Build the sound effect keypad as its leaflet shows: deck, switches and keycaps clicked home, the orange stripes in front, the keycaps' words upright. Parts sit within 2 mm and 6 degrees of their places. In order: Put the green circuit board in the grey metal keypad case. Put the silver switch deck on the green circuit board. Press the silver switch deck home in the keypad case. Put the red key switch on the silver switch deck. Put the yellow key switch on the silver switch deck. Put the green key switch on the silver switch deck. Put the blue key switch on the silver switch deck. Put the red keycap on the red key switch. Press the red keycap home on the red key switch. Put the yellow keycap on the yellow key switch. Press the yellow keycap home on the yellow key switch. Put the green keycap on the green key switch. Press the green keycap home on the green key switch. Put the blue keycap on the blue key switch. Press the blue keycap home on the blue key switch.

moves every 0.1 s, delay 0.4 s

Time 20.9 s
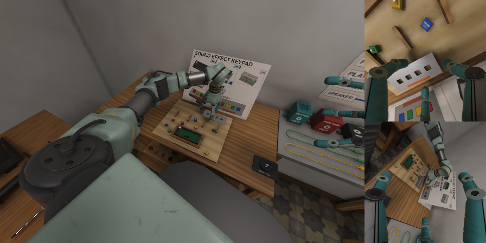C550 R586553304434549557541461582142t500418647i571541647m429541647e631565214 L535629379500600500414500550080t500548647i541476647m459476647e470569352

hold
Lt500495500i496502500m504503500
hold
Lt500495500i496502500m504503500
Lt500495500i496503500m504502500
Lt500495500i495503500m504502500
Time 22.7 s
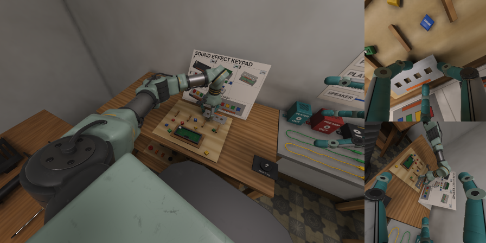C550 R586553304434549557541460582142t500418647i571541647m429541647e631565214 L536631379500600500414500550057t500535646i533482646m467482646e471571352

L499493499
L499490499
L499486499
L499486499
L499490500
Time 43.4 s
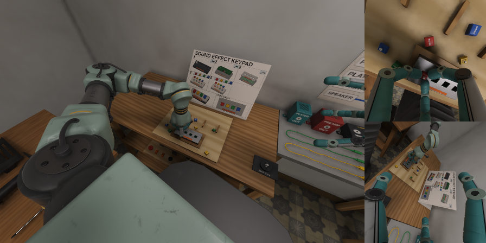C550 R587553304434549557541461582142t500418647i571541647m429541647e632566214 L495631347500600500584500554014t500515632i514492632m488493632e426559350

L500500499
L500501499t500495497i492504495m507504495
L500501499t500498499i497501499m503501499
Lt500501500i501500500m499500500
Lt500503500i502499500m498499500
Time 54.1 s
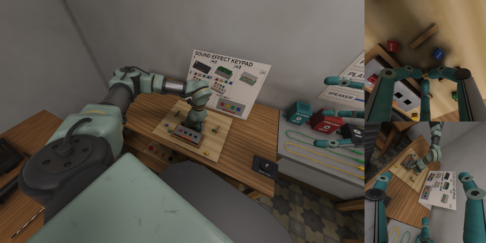C550 R586553304434549557541461582142t500418647i571541647m429541647e632566214 L515635356500600501555499584014t500515633i513493633m487493633e445564354

L499493499t500494496
L499488499
L497484497499499500500
L485480487499497500500
L472479476500494500500
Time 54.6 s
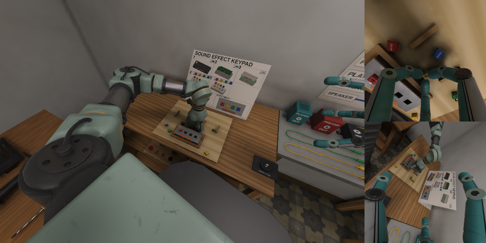C550 R586553304434549557541461582142t500418647i571541647m429541647e631566214 L514634356500600501555500584014t500515633i513493633m487493633e445564354

L462488467500492500500
L462498467500492500500
L473503476499494500500
L487502489
hold
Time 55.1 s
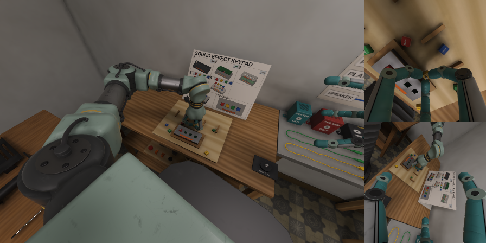C550 R586553304434549557541461582142t500418647i571541647m429541647e631566214 L510628352500600500552500585014t500515632i513493633m487493633e440560353

hold
hold
L499500499
L499502499501499500500
L499503500
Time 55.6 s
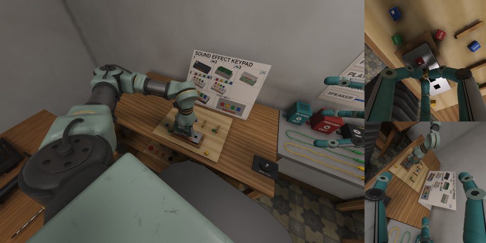C550 R587553304434549557541461582142t500418647i571541647m429541647e632566214 L500628343500600500545500589014t500515632i513493633m487493633e431561351

L500503499
L500502500
L500502499
L500503499
L500503499
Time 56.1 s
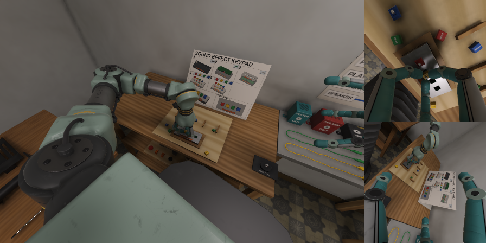C550 R586553304434549557541461582142t500418647i571541647m429541647e632566214 L500629343500600500544500590014t500515632i513493633m487493633e431562351

L499505499
L499507499
L499510499m509506494
L499512499
L499513499
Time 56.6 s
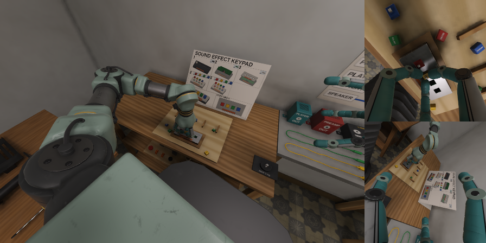C550 R586553304434549557541460582142t500418647i571541647m429541647e632566214 L500630343500600500544500590014t500515632i513493633m487493633e431562351

hold
L499507499
L499502499
L499497499
L499494499
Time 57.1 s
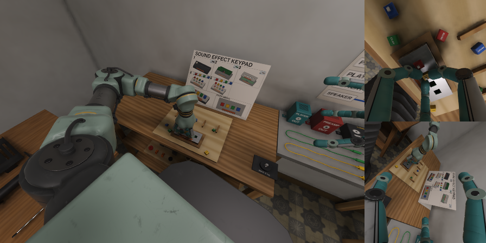C550 R587553304434549557541460582142t500418647i571541647m429541647e632566215 L500631344501600501544499590014t500515631i514493631m487493631e431563352

L499494499
hold
hold
hold
Lt500493496i490505494m510505493
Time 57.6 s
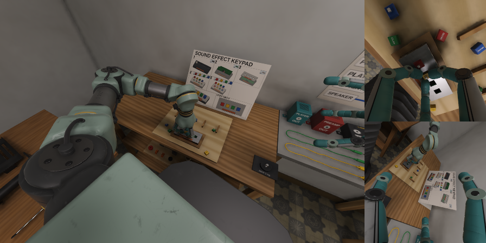C550 R587553304434549557541461582142t500418647i571541647m429541647e632566214 L500631343500600500544500590014t500515632i513493632m487493632e431563351

hold
L500500499
L500501499t500495497i493504495m507504495
Lt500498499i497501499m503501499
Lt500501500i501500500m499500500
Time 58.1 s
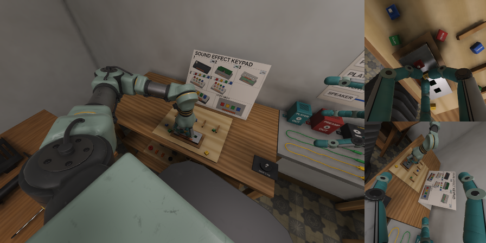C550 R586553304434549557541461582142t500418647i571541647m429541647e632566214 L500630343500600500544500590014t500515633i513493632m487493633e431562351

L499499499t500503500i502499500m498499500
Lt500504500i503498500m496498500
Li503498500m496497500
Lm497498500
Li502499500
L500498499
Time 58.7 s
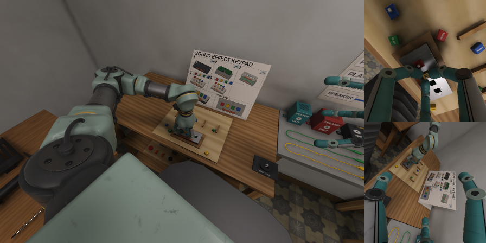C550 R587553304434549557541460582142t500418647i571541647m429541647e632566214 L500631343500600500544500590015t500517633i514493633m487493633e431563351

L500493499i501499500
L501487500t500504500i504497500m497498500
L505485501500501500500i504497500m496498500
L513487502500502500500
L528491504500504501500
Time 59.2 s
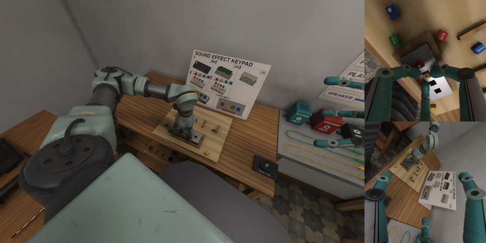C550 R586553304434549557541461582142t500418647i571541647m429541647e632566214 L500630343500600500544500590023t500520633i517491632m483490633e431563351

L541495507500506501500t500501500
L552498510500507501500
L556501511500508500500
L555503510501508500500
L550505509501507499500
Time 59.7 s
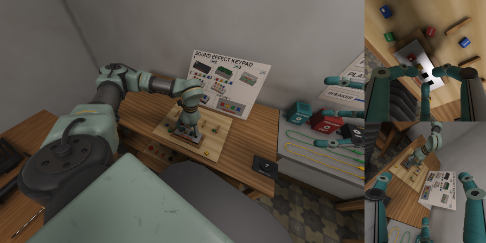C550 R587553304434549557541460582142t500418647i571541647m429541647e632566214 L507626345500600500547500588031t500523633i521488633m479488633e435560353

L539507506501505499500
L526508504500503499500
L512506502500502500500
hold
hold
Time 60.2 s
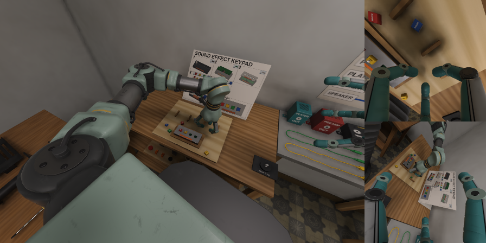C550 R586553304434549557541461582142t500418647i571541647m429541647e631566214 L530627350499600500557500582032t500524633i521488633m479488633e459561355

hold
hold
hold
L500503499
L500507499501499499500
L499510499
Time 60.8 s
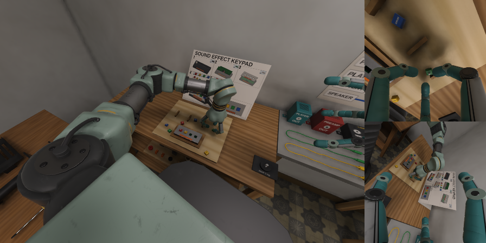C550 R586553304434549557541460582142t500418647i571541647m429541647e631566214 L535629351499600500559500581032t500524633i521488633m479488633e466562354

L499511500
L499509500500500500500
L499507500
hold
hold
hold
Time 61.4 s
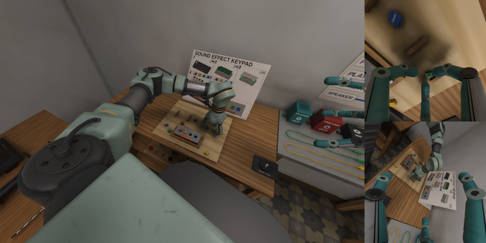C550 R586553304434549557541461582142t500418647i571541647m429541647e631566214 L535633351500600501558499581032t500524633i521488633m479488633e466564354

Lt500499499i499501499m502501499
Lt500496498i496502498m505502498
Lt500499500i499500500m501500500
Lt500498500i497501499m503501499
Lt500498501i499501501m501501501
Lt500499500i499501500m502501500
Lt500499500i500500501m500500501
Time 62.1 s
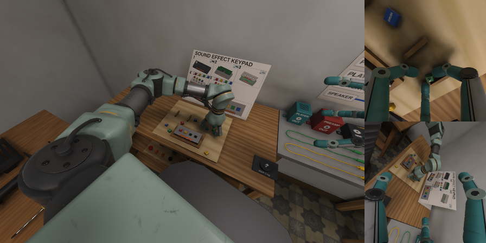C550 R586553304434549557541461582142t500418647i571541647m429541647e631566214 L535635351500600501558499581029t500523632i520489632m481489632e466566353

Lt500499499i498501499m502501499
L499499499t500497500i498501500m502502500
Lt500496500i496502500m504502500
Lt500501501i497502501m499500501
Li496502501m499500500
Li496502501
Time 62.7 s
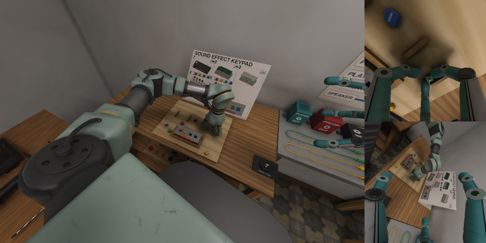C550 R586553304434549557541461582142t500418647i571541647m429541647e631566214 L535635351500600501558499581023t500520632i517490632m484490632e466566353

Li496503500
Li495503500
Li495503500
Li495503500
Li495503500
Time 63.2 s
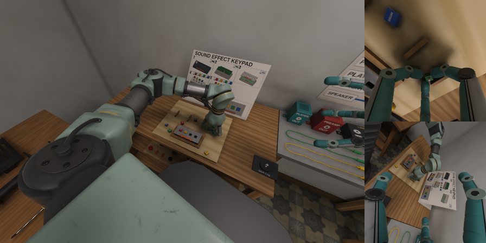C550 R586553304434549557541461582142t500418647i571541647m429541647e631566214 L535635351500600501558499581020t500520633i512493633m483490633e466566353

Lt500497498i498501497m503502498
Lt500495498i497502496m505503497
L498499498i499501497m504502498
L495499496t500498501i499500502m500500501
L491499494t500499500i500500501m501501500
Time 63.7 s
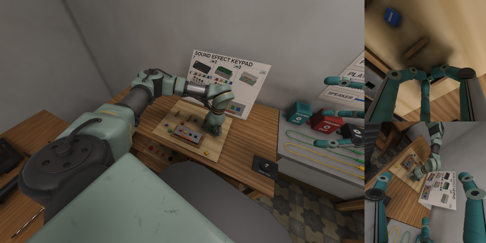C550 R586553304434549557541461582142t500418647i571541647m429541647e631566214 L535635351500600501558499581014t500520633i505497633m483490633e466566353

L490499493t500497498i497501498m504503498
L491499494499500499500t500499499i499501498m502502499
Lt500501500i501500500m499500500
Lt500502500i502499501m498499500
Lt500503500i504498501m497498500
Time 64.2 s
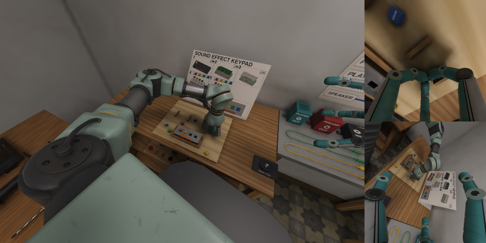C550 R586553304434549557541461582142t500418647i571541647m429541647e631566214 L533635349500600501558499581009t500517632i504498631m486491632e465566354

Lt500508500i514492501m492496500
Lt500506500i515491501m494497500
Lt500503500i513492501m497499500
Li507496501m499500501
hold
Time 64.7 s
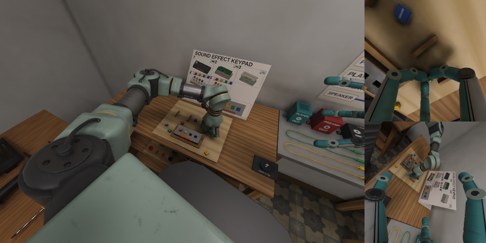C550 R586553304434549557541461582142t500418647i571541647m429541647e631566214 L532635348500600500558500581014t500519632i506497631m484490632e462566354

hold
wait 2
L499492499
L499485499t500497500i498501500m503502500
L502479499t500495498i495503497m506503497
L505479499t500498500i498501500m502501500
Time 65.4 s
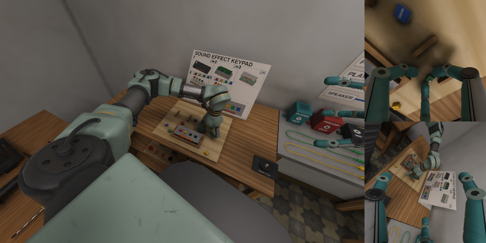C550 R586553304434549557541461582142t500418647i571541647m429541647e631566214 L532635348500600500558500581032t500524632i520488632m479488633e462566354

L508487498t500496498i494503497m506503496
L508497498t500502501i501499501m499500501
L505503498t500497499i495503498m505503498
Lt500502502i503499502m497499502
L499500500
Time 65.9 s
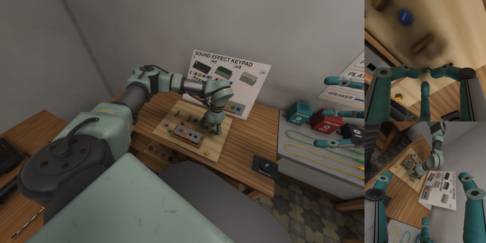C550 R586553304434549557541460582142t500418647i571541647m429541647e631566214 L533629348501600500558499581024t500520631i517490631m483490631e463563354

Li503498502
hold
hold
hold
hold
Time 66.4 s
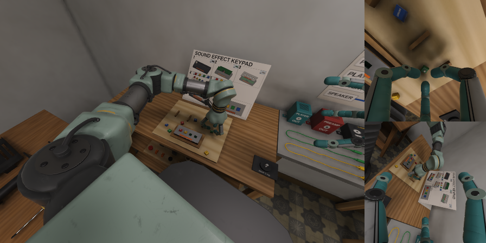C550 R586553304434549557541461582142t500418647i571541647m429541647e631566214 L535629348500600500558500581024t500521632i517490632m483490632e465563354

hold
L499498500
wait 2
L499503499501505500500
L500507499501509501500
L500511499500508501500
L500511500500504500500
L499509499
L499506499t500495500i497502501m503501501
L499503499t500494500i496502501m504502501
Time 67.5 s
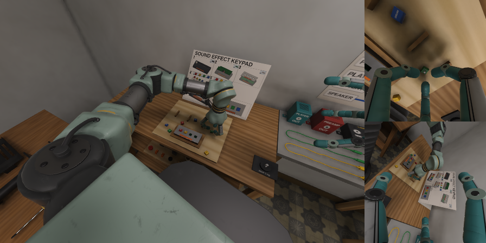C550 R586553304434549557541461582142t500418647i571541647m429541647e631566214 L535630348500600501562499578026t500521633i518490632m482490632e465563354

Li496502500m504502500
Lt500496500i495503500m505503500
Lt500496500i495503500m505503500
Lt500496500i495503500m505503500
Lt500499498i497502497m503502497
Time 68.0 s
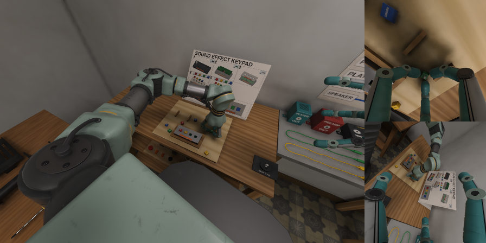C550 R586553304434549557541461582142t500418647i571541647m429541647e631566214 L535634348500600501565500576020t500518633i516491633m484491633e466565354

Lt500496496i494504494m506503494
L499499500i493504494m507504494
L499496500t500495496i492504494
L499492499t500495497i493504495
L499488499
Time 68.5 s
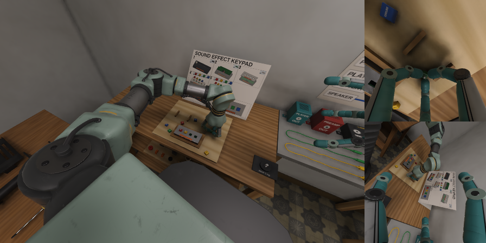C550 R586553304434549557541460582142t500418647i571541647m429541647e631566214 L535634348500600501565499576013t500515634i512493634m487493634e466565354

L498485499500499500500
L495485498500495500500
L491487497500489500500
L482489496500478500500
L473491494499467500500
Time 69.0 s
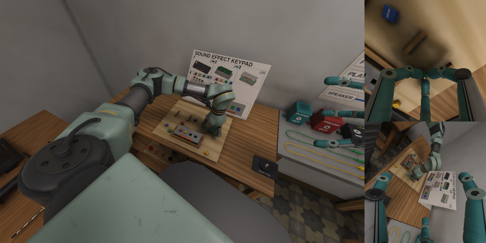C550 R586553304434549557541461582142t500418647i571541647m429541647e631566214 L535633348500600501565499576014t500515633i513493633m487493633e466564354

L466492492499459500500
L463493491500455499500
L463495491500454500500t500494496i492504494m508505494
L463497491500453500500i491505494m509505494
L465500491499455500500t500493495i490505493m509505493
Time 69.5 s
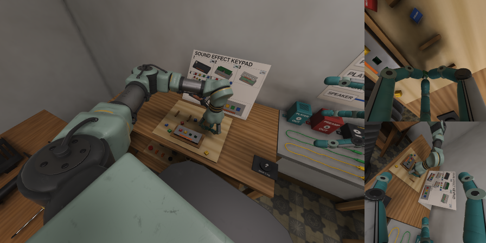C550 R586553304434549557541461582142t500418647i571541647m429541647e631566214 L530627347500600501545500589014t500515633i513493633m487493633e460563354

L467502491500458500500
L474504493500468500500
L483505495500478500500
L491503498500489500500t500494496i492505494m508505494
L497501499t500495497i493504495m507504495
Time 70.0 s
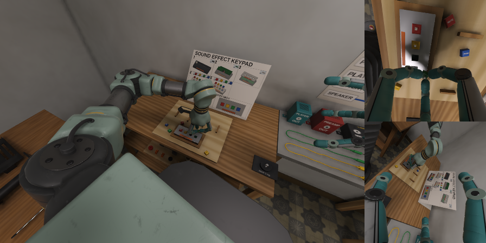C550 R586553304434549557541461582142t500418647i571541647m429541647e632566214 L514626343500600501475499597014t500515633i512493633m487493633e444567353

L499499500500499500500
hold
hold
L500500499
L500502499
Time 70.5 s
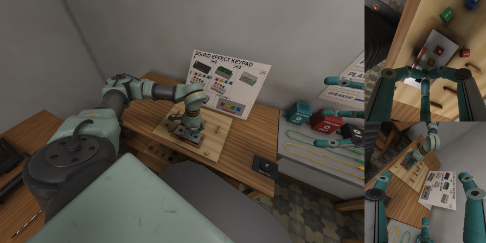C550 R587553304434549557541461582142t500418647i571541647m429541647e632566214 L506628341500600501445499584014t500515633i513493633m487493633e437570351

L500503499
L500503499
L500502499
L499502499
L499502500
L499503500
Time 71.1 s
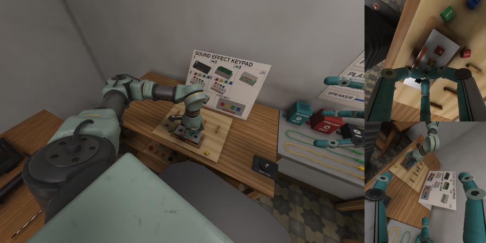C550 R586553304434549557541461582142t500418647i571541647m429541647e632566214 L507629341500600501445499584014t500515633i512493633m487493633e437571351

L500505499
L500507499
L499510499
L499512499499500500500i492505495m508505495
L499512499t500494497i491505495
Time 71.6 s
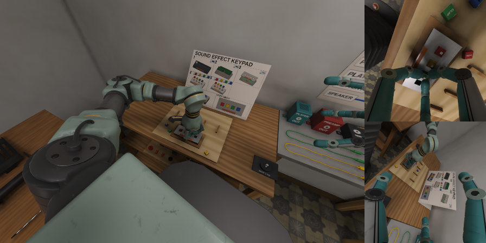C550 R586553304434549557541461582142t500418647i571541647m429541647e632566214 L507630341500600501445499584014t500515633i513493633m487493633e437571351

Lt500493497i490505494m509505495
L499507499
L499501499
L499497499
L499494499
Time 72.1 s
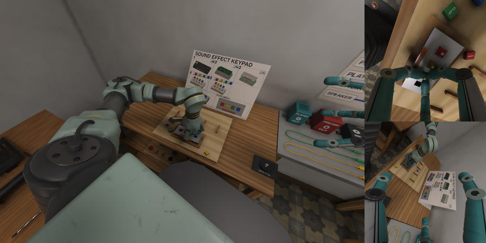C550 R587553304434549557541460582142t500418647i571541647m429541647e632566215 L507631342500600501445500584014t500515631i513493632m487493631e437572351

L499494499
Lt500495496i491505494
Lt500495497i492505495m508505495
L500497499t500494496i491505494m508505494
Lm509505494
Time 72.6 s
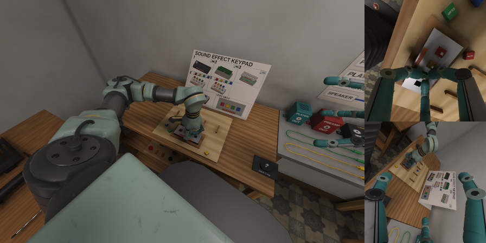C550 R587553304434549557541461582142t500418647i571541647m429541647e632566214 L507631341500600500445500584014t500515632i513493633m487492632e437572351

Lt500493495i490505493m510505493
L500499499
L500501499t500495496i492504495m507504495
Lt500498499i497501499m503501499
Lt500501500i501500500m499500500
L499499499t500503500i502499500m498499500
